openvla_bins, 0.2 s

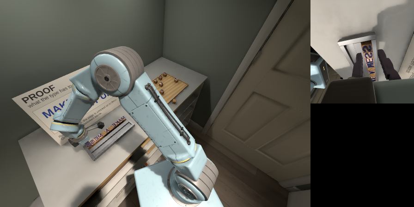R -326 197 598, 0 66 75, -74 -50 44, 34. Head -18 49. Camera 645, 0 -66 -75

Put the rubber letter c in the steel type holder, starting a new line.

140 111 137 128 128 128 120 128 128
